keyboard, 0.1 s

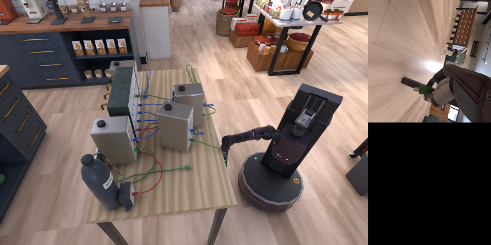R 278 1579 713, -60 58 -55, 70 5 -72, 3, tips 8 28 103, 14 50 105, 6 38 53, -9 35 48, -18 35 43. Base. Camera 1830, 0 71 70, 100 0 0

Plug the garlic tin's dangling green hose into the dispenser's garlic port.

> d2 r2 s1 i1 x3
